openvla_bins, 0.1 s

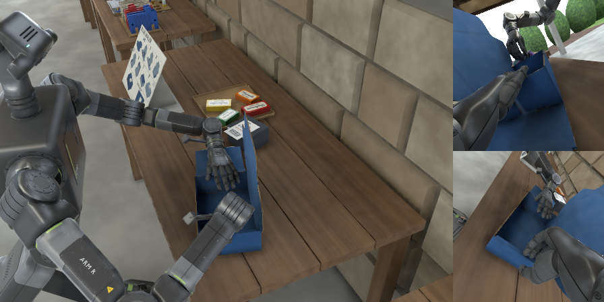R 4 225 1143, 6 78 62, -10 -62 78, 20, tips 15 28 124, 21 61 123, 4 64 124, -12 67 122, -27 69 109. L -33 127 1409, 4 100 9, -24 -8 97, 27, tips 54 -105 73, 27 -140 101, 4 -153 102, -18 -145 97, -40 -121 86. Base. Camera 973, -6 -79 -61

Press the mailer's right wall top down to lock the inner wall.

128 129 129 128 128 128 66 128 128 128 128 129 128 128 129 129 128 128 128 128 128 128 128 128 128 128 128 128 74 128 128 128 128 128 128 128 128 128 128 128 128 128 127 127 128 128 128
